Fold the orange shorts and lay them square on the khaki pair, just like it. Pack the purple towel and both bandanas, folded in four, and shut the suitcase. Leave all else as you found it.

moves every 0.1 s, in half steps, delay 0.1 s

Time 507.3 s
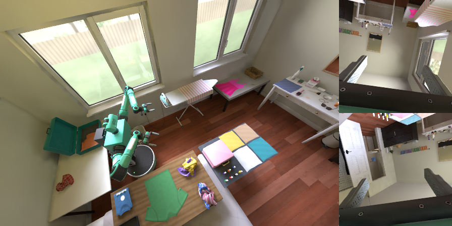C552 R447769373595526485515500599110e384730290 L423769490587526541458501591108e337745549

B500500540
B500500537
B500500533
B500500529
B500500525
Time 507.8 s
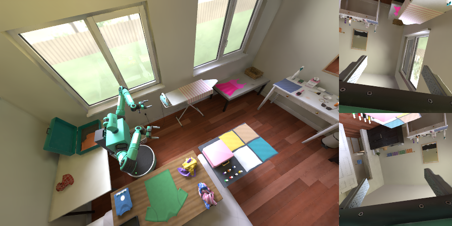C552 R450769391597526497503500600110e400731302 L412769504582526551447501585108e316745552

B500500521
B500500518
B500500514
B500500510
B500500506
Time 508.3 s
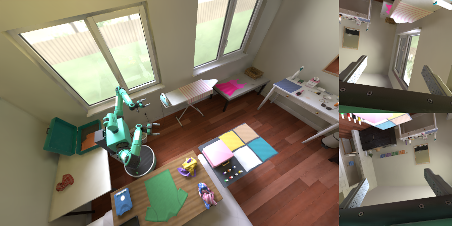C552 R450769402596526505495500600110e407731310 L403769511577526558440501580108e305745552

hold
B505500500
B513499499
B523499500
B532498500
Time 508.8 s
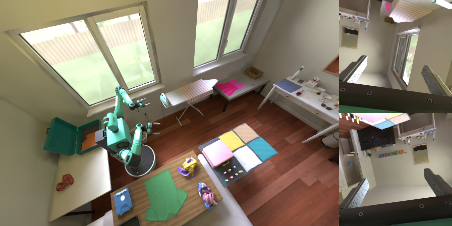C552 R451768403597525506494500600110e410731311 L404769512577526558440501580108e306745553

B540498500
B546497499
B552497499
B557497500
B561497500
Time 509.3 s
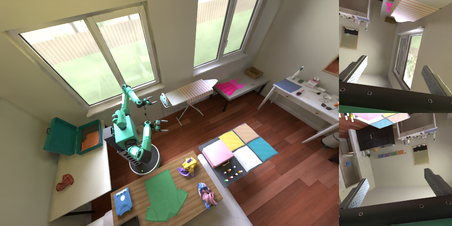C552 R473769411596526506494500600110e430731318 L425769520577526558440501580108e326745560

B563497500
B563496499
B563496499
B561497500
B558497500
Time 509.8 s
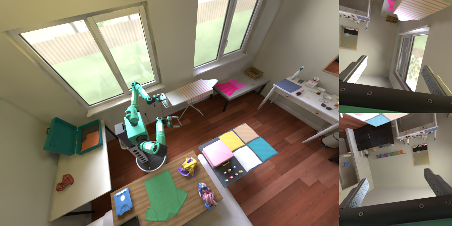C552 R504769422596526505494500600110e461731329 L456770531577526558440501580108e357745571

B552497500
B547497499
B539498500
B532498500
B523499500
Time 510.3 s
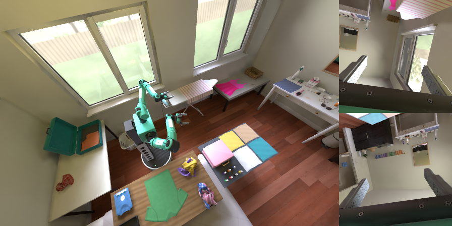C552 R530769431596526505494500600110e485730338 L483770540577526558440501580108e382745580

B515499500
hold
hold
hold
hold
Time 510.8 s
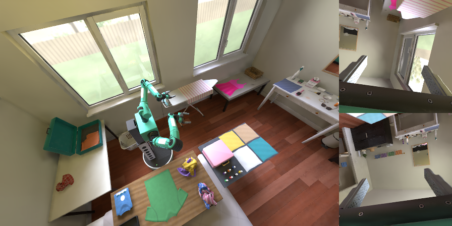C552 R535769433596526505494500600110e492730340 L487769542577526558440501580108e388745583

hold
hold
hold
hold
R497500494502502501500 L497498496
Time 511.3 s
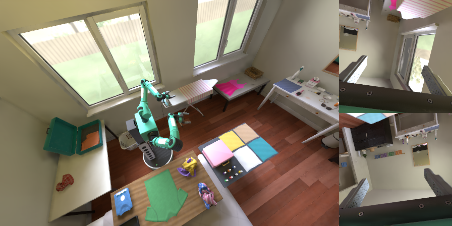C552 R535769433596526505494500600110e492731341 L488769542577526558440501580108e388745583

R498516471506510510500 L506498490499506502500
R500534447510518519500 L516500484498512503500
R499544433514524524500 L521500479500516504500
R497546432513524526500 L520498477500516504500
R497544432513524526500 L517498478500516504500
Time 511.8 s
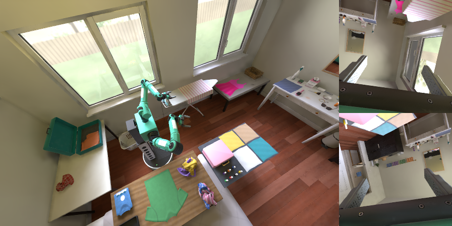C552 R535775424593536497506494600110e493735335 L491770540580528552446500584108e389746583

R496542434513524526500e496534459 L518498480498516503500
R496542434513526526500e494534458 L518500480498516503500
R495542435513526526500e495538456 L519500479498516503500
R495544435513524526500e496546454 L519500479500516504500
R495544435513524526500e494548453 L519498479500516504500
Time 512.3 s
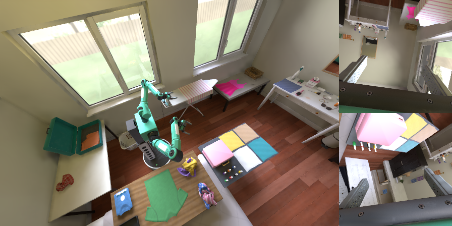C552 R534788405578560482532486594110e492744324 L497770534586532539459499591108e390748584

R495542435513524526500 L519498479497516505500
R494542437514526524500 L516500479497516505500
R493542439514526524500 L516500479500516504500
R493542439513524526500e494572458 L518500480500516504500e505500498
R493540439513524526500e491576458 L518500480498516503500e505498498
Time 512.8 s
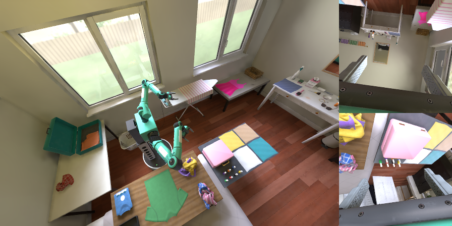C552 R534800389557578476555485582110e489759311 L502770529589537525473499596108e392749584

R492540436513524526500e485570462 L518498480498516503500
R493540439513524526500e479562463 L516498479498516503500
R492540441513524526500e477560467 L515500481498516503500
R492540441511524525500e477558471 L515500481498516503500
R492540441512524523500 L515500481499516506500
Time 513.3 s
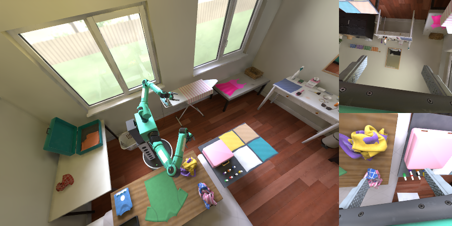C552 R532811372531592477575491566110e485777300 L507770523591540512487499599108e393748584

R491540442514524524500 L516500479499516506500
R494534446512524523500 L515500481500514504500
R495520465507514516500 L509500489499508502500
R497506489
hold
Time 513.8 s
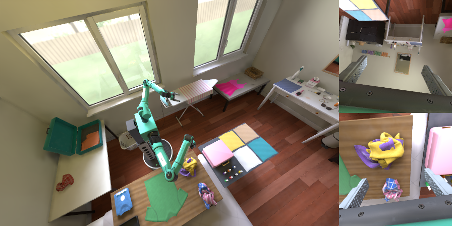C552 R531820360510598483586500552110e478792294 L512770519590544502498500600108e396749584

hold
hold
hold
L497498501
hold
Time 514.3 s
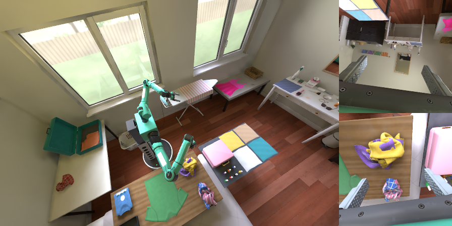C552 R531819360511598482586500552110e478792294 L511770519590544502498500600108e396749584

R498496503
hold
hold
R496498500500502500500
R496490516496496495500 L492502502498498503500
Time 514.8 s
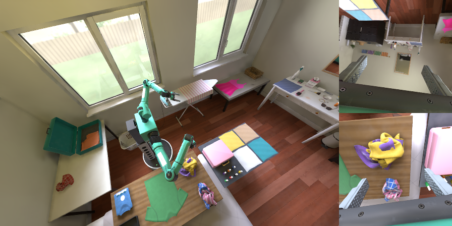C552 R531819360511598482586500552110e478791295 L511770519590544502498500600108e396749584

R495476545492482486500 L485506506498492508500
R493462570490474481500 L481510510498488512500
R494458577488472480500 L478514511496486516500
R494460577488472480500 L478512511496486516500
R495460575488472480500 L477512508497486514500
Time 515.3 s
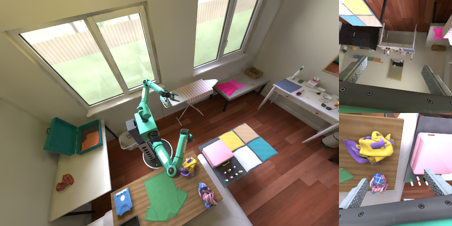C552 R531812374527594478575494566110e484780300 L508773521585553508489503599108e396747583

R494460577488470480500 L478512506498486515500
R494458577488470480500 L478512506497486517500
R494458577488472480500 L479512509496486516500
R495458578488472480500e526430560 L477512508497486514500e501484489
R494458579488470480500e520432562 L477512508497486514500e502482488
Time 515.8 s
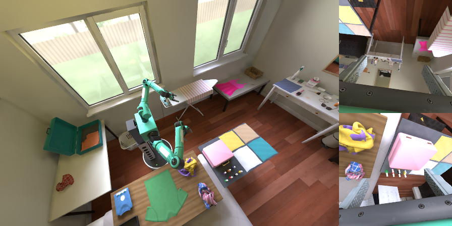C552 R530802395550584478553491584110e494763313 L503777523575564516477503597108e397744581

R492458576488470480500e518436563 L477510508497486514500
R492458576489472478500 L478510506497486514500
R494458579489472478500 L478512506496486516500
R494460579488472480500 L478514506496486516500
R494458579488470480500 L476512505496486516500
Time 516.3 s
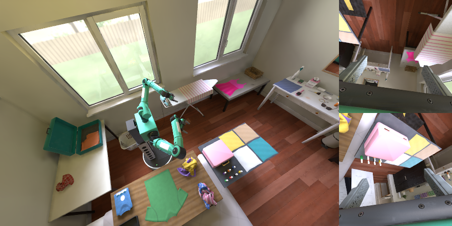C552 R529792413568572484531492595110e498746329 L498780524565573522465503594108e397740578

R493456578488472480500e502454561 L476510505497486514500
R491456577488472480500e498454561 L476510505497486514500
R491466561491478483500 L482508504498488512500
R495482529496488491500 L490504501
R500496504
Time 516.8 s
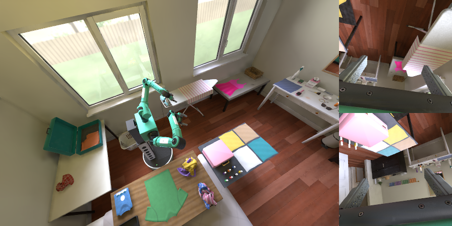C552 R527781434582557496505500600110e499735345 L493783526551582526453500588108e399738576

hold
hold
hold
hold
B502500500
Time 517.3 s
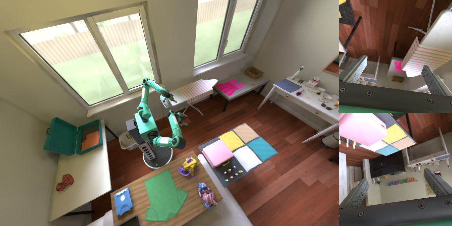C552 R528781434582557497504499600110e499734346 L493783526551582527453500588108e399738576

B506500500
B510500500
B514500500
B519500500
B523500500
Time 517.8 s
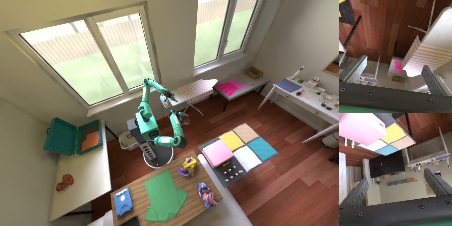C552 R532781436582557497504499600110e503735347 L497783528551582527453500588108e402738578

B527500500
B530500500
B534500500
B538500500
B542500500
